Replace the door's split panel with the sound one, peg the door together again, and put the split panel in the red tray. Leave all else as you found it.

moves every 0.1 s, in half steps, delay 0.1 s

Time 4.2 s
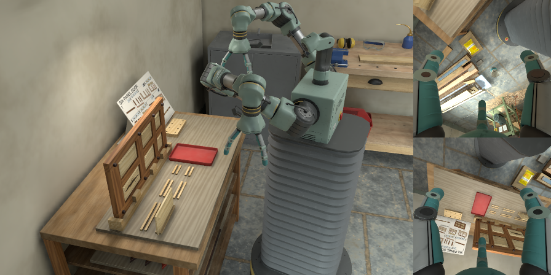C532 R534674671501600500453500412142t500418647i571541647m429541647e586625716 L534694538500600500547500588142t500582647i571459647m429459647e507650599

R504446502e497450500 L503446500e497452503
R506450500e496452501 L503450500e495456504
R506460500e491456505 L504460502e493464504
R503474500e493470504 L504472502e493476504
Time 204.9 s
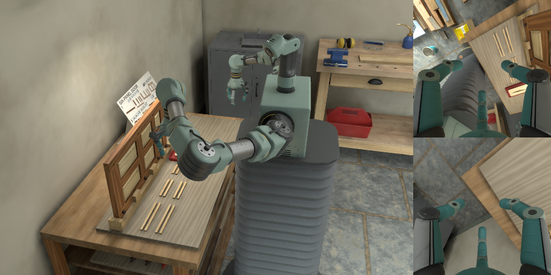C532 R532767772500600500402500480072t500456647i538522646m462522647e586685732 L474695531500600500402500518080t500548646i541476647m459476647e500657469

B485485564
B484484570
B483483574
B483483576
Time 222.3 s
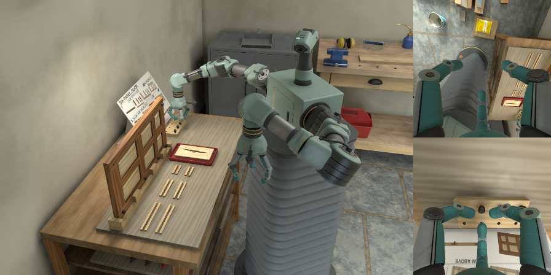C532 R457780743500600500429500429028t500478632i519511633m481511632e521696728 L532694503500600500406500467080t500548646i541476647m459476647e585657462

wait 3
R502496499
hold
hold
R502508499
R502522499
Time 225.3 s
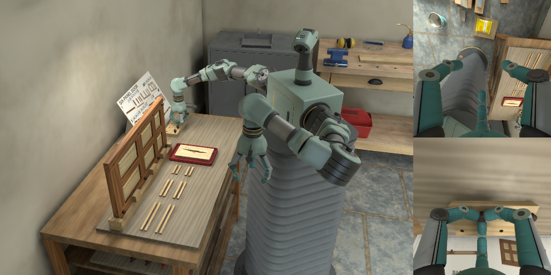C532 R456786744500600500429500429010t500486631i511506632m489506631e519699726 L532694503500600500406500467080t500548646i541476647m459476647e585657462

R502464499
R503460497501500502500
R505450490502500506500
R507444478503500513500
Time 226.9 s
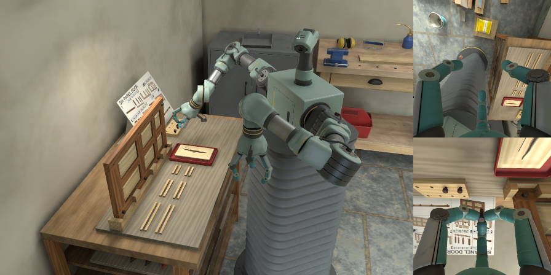C532 R458761698437576518441468426010t500486631i511506632m489506631e532683735 L532694503500600500406500467080t500548646i541476647m459476647e584657462

R482424399510500552500
R477420401512500550500e434576457
R477416403512500548500
R477416403512500548500
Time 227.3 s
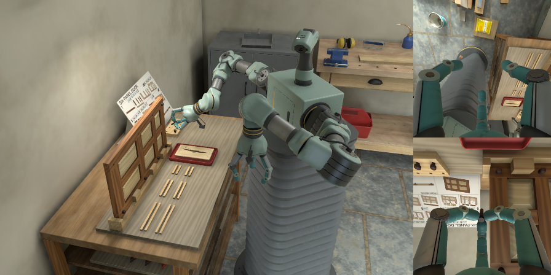C532 R453748681418553522452458423010t500486631i511506632m489506631e523695729 L532695503500600500406500467080t500548646i541476647m459476647e585657462

R477416403513500549500
R477418403513502549500
R477418406512502548500
R477422412511502546500
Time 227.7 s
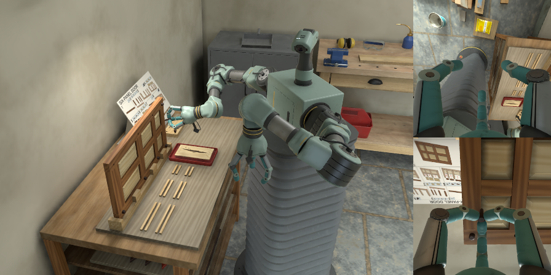C532 R448734664407527525464452420010t500486631i511506632m489506631e511710717 L532695503500600500406500467080t500548646i541476647m459476647e585657462

R474430422510500539500e446550420
R475440434509500532500e451528431
R477452452506500522500
R481464466505500515500
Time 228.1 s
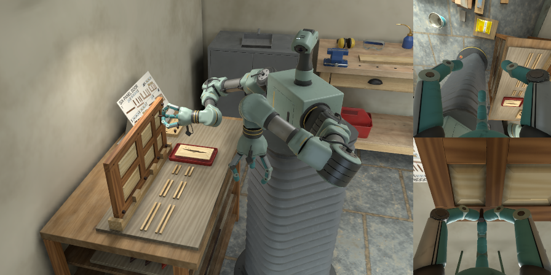C532 R443722651404505526475450417010t500486631i511506632m489506631e503717705 L532695503500600500406500467080t500548646i541476647m459476647e585657462

R489478481502500509500
hold
Rt500505497m507496496
hold
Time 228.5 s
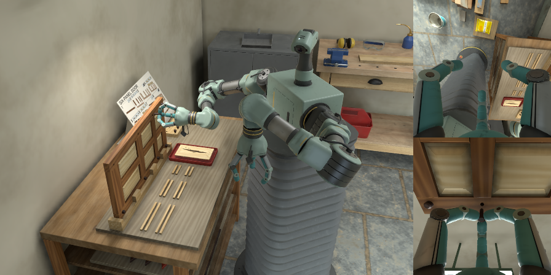C532 R441718648404500527477450416010t500486631i511506632m489506631e501717702 L532695503500600500406500467080t500548646i541476647m459476647e585657462

hold
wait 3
R503498503
hold
hold
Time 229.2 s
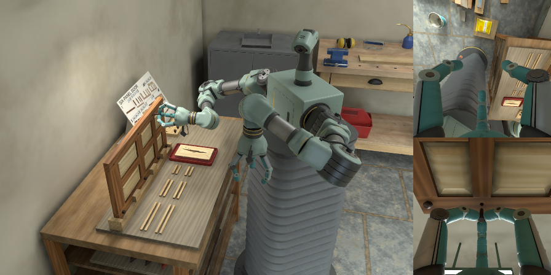C532 R441718648404500526477450416010t500486631i511506632m489506632e501717702 L532695503500600500406500467080t500548646i541476647m459476647e585657462

hold
hold
R500502500
R498506501
R497510500
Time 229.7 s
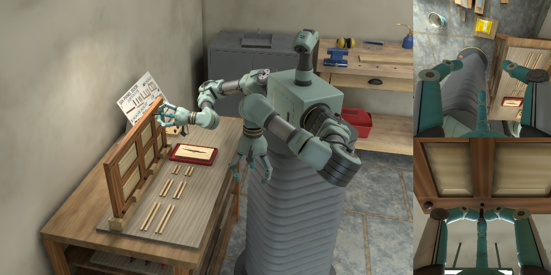C532 R441719648404500526477450416010t500486631i511506632m489506632e501717702 L532695503500600500406500467080t500548646i541476647m459476647e585657462

R496510501
R493506501
R490500504
R488498505
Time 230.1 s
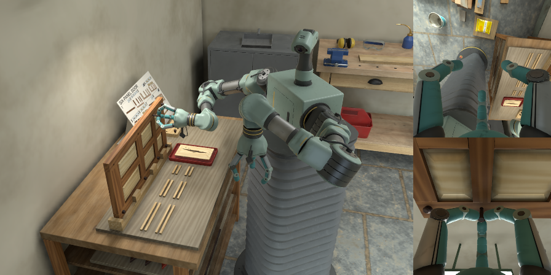C532 R439721648404500526477450416010t500486631i511506632m489506632e501717702 L532695503500600500406500467080t500548646i541476647m459476647e585657462

R488496505
R488498505
R488498505
R488498505
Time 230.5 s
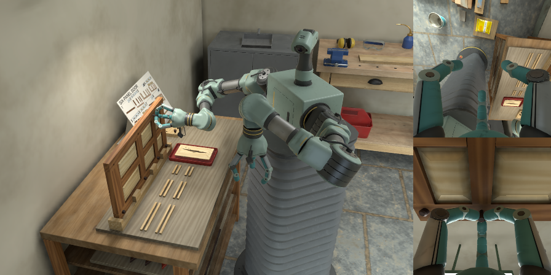C532 R437721649404500526477450416010t500486631i511506632m489506632e500716703 L532695503500600500406500467080t500548646i541476647m459476647e585657462

R488496505
R488496505
R491498505
R495498504
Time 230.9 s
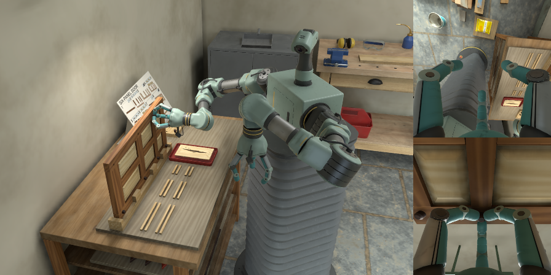C532 R435720649404500526477450416010t500486631i511506632m489506632e500714703 L532695503500600500406500467080t500548646i541476647m459476647e585657462

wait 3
Rt500503498i496498497m504498497
Rt500501500i499500500m501500500
Rt500499500i501501500m499501500
Rt500497500i502501500m498501500
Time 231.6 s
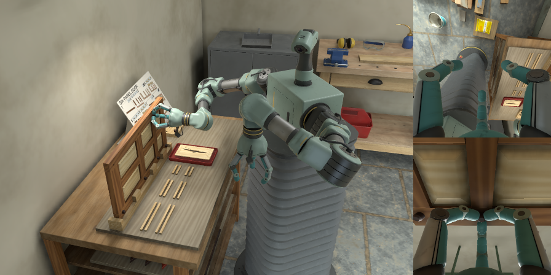C532 R434721650404500526477450416011t500486632i511506632m489507632e500714703 L532695503500600500406500467080t500548646i541476647m459476647e585657462

Rt500496499i503501499m497501499
Rt500493501i507504500m494503500
Rt500495500m494504500
Rt500497501m495503501
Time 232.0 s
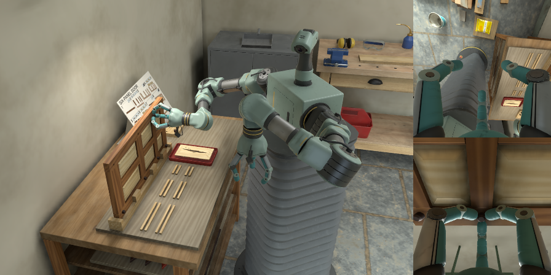C532 R434721650404500526477450416021t500480632i516509632m484509632e500714703 L532695503500600500406500467080t500548646i541476647m459476647e585657462

hold
hold
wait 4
R511498498
R526500496
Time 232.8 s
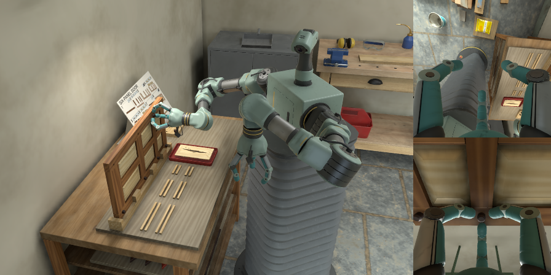C532 R434721650404500526477450416028t500478632i519511632m481511632e500714703 L532695503500600500406500467080t500548646i541476647m459476647e585657462

R533510495
R527524495
R514530498500500500500e502512493
R501526502
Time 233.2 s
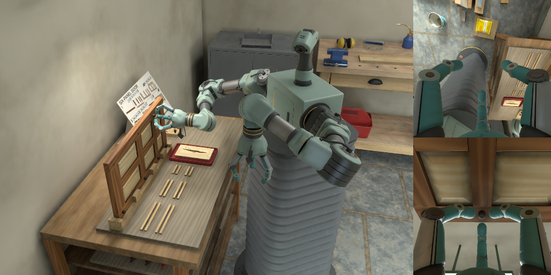C532 R439723649404500526477450416028t500478632i519511632m481511632e501718703 L532695503500600500406500467080t500548646i541476647m459476647e585657462

R493516504
R487506506
R488500505
hold
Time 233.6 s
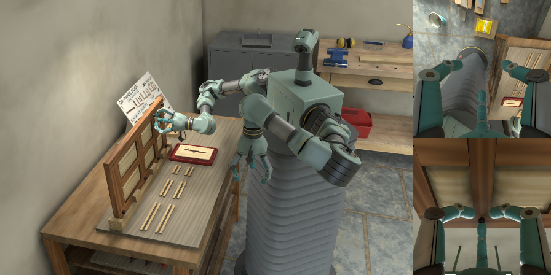C532 R437726649404500526477450416028t500478632i519511632m481511632e501717703 L532695503500600500406500467080t500548646i541476647m459476647e585657462

R506496500
R524496498
R541494504499500496500
R553490528497500487500
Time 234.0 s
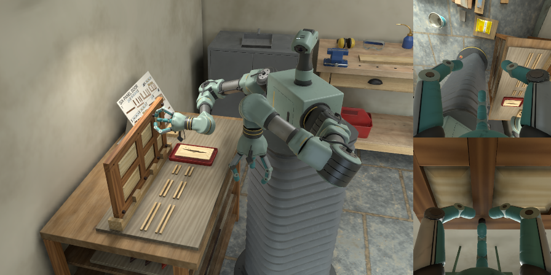C532 R438726649404500526477450416028t500478632i519511632m481511632e502718703 L532695503500600500406500467080t500548646i541476647m459476647e585657462

R554500556493500477500
R547524579491500465500e543450574
R537550589489500459500
R530566593489500457500
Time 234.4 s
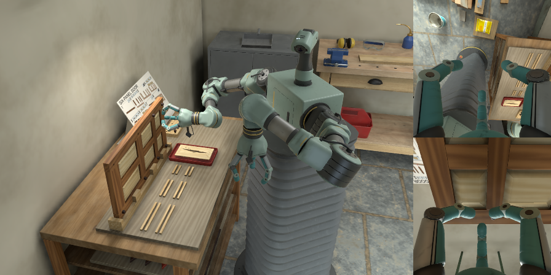C532 R447728658405515526470451418028t500478632i519511632m481511632e509712714 L532695503500600500406500467080t500548646i541476647m459476647e585657462

R526572594488500455500
R527572593489500454500
R527572593488500452500
R527572593489500454500
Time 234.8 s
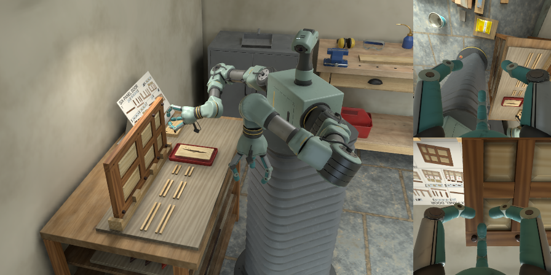C532 R451742673412541524458455422028t500478632i519511632m481511632e520698727 L532695503500600500406500467080t500548646i541476647m459476647e585657462

R526572591488500455500
R524570593488500455500
R520564591486500454500
R513558589488500452500
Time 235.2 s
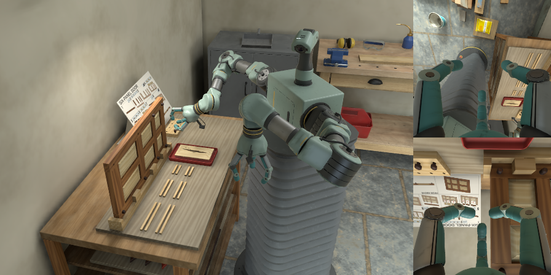C532 R456755689426564520446462425028t500478632i519511632m481511632e530686734 L532694503500600500406500467080t500548646i541476647m459476647e585657462

R506548587488500452500
R500540585486500454500
R494530585488500455500
R490526583488500455500
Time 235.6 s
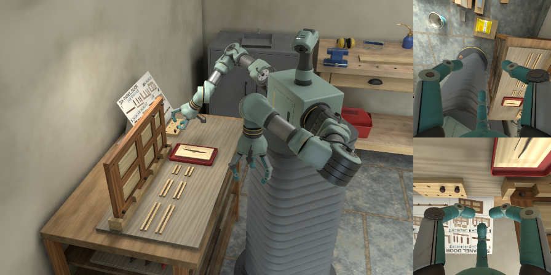C532 R457764704447583515437473427028t500478632i519511632m481511632e535681736 L532695503500600500406500467080t500548646i541476647m459476647e585657462

R487524583488500455500
R488524581488500455500
R489524579488500455500
R489524576486498456500
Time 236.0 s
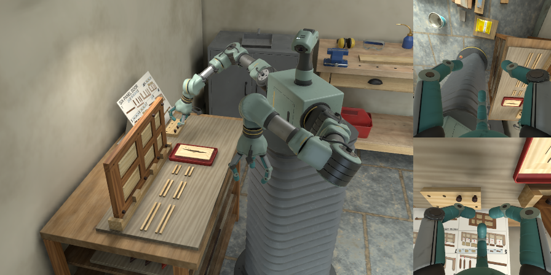C532 R456769719470595509431485429028t500478632i519511632m481511632e532683735 L532694503500600500406500467080t500548646i541476647m459476647e585657462

R489526567487498461500
R490532556488498465500
R494536542492500472500
R497536527496500480500
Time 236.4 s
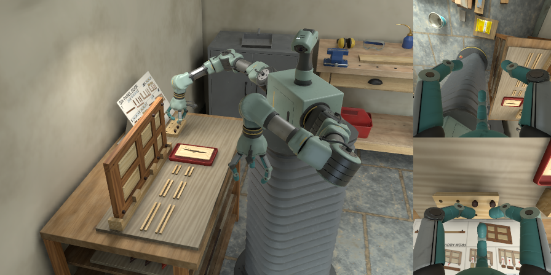C532 R454775730492600502429496429028t500478632i519511632m481511632e523692730 L532694503500600500406500467080t500548646i541476647m459476647e585657462

R499528517498500489500
R501516507500500494500
hold
hold
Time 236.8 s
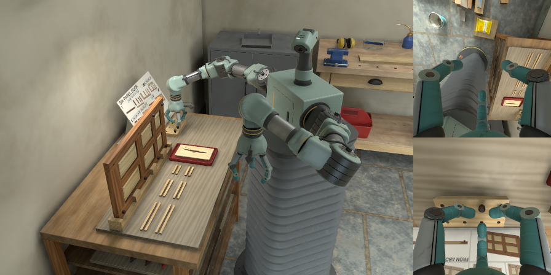C532 R454780733500600500429500429028t500478632i519511632m481511632e520696727 L531694503500600500406500467080t500548646i541476647m459476647e585657462

hold
hold
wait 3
R502494496
hold
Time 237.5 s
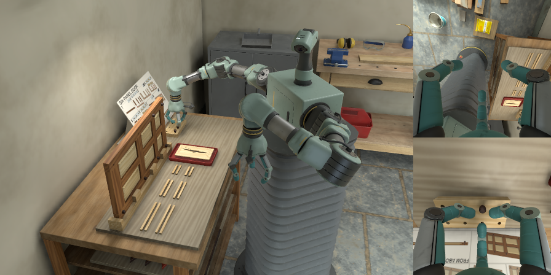C532 R454780733500600500429500429028t500478632i519511632m481511632e520696727 L532694503500600500406500467080t500548646i541476647m459476647e585657462

hold
hold
R503510500
R503524500
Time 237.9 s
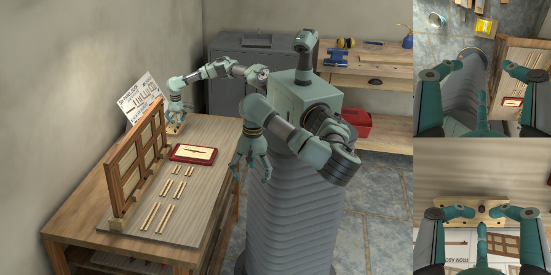C532 R453780733500600500429500429028t500478632i519511632m481511632e520696727 L532694503500600500406500467080t500548646i541476647m459476647e585657462

R503534500
R503532500
R503522500
hold
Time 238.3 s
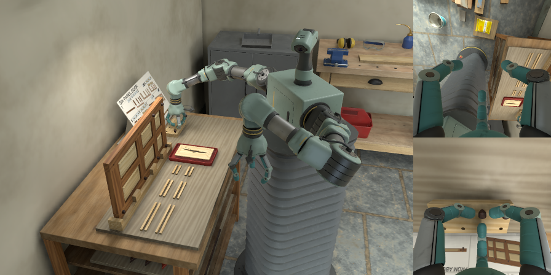C532 R453786733500600500429500429028t500478632i519511632m481511632e518699726 L531694503500600500406500467080t500548646i541476647m459476647e585657462

hold
hold
hold
Rt500506500i496498500m504498500
hold
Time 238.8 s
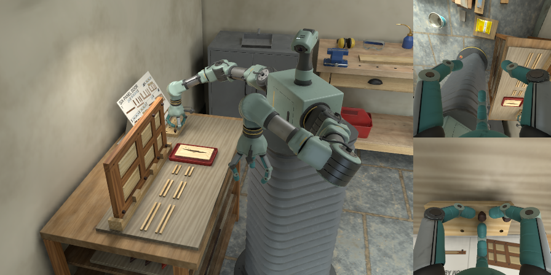C532 R453787733500600500429500429027t500479632i519511632m481511633e518699725 L532694503500600500406500467080t500548646i541476647m459476647e585657462

Ri496498500m504498500
Rt500504500i496498500m504498500
Ri496498500m504498500
Rt500503500i496498500m504498500
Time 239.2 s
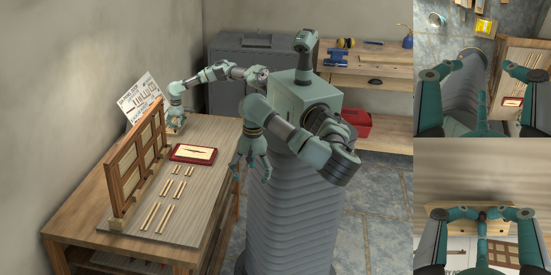C532 R453787733500600500429500429015t500486632i514508633m486508633e518699726 L532694503500600500406500467080t500548646i541476647m459476647e585657462

Rt500504500i496497500m504498500
Rt500502500i500499500m501500500
Rt500501498i497498497m503498497
Rt500503496i493496494m507496494
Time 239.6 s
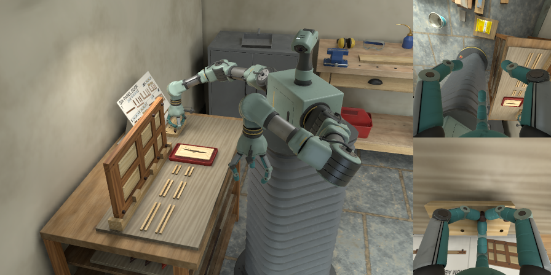C532 R454786733500600500429500429012t500487633i513507633m488507633e518699726 L532694503500600500406500467080t500548646i541476647m459476647e585657462

Rt500505495i490495493m509494493
Ri492496495m508495495
R503490497t500505497
R503480497
